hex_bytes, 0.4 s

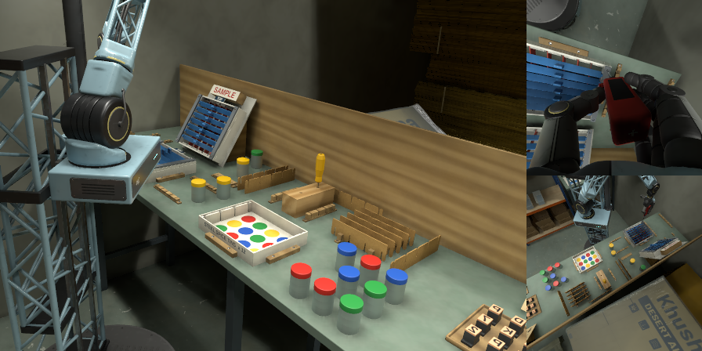R -602 455 1757, -13 99 11, -81 -17 56, 36, tips 0 -25 174, 30 25 179, 0 34 179, -30 -2 173. Base. Camera 672, 2 37 93, 100 -6 0

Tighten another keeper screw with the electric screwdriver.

8087FE80A80280C802DC08008008008007E97E180082180A800800800800800800
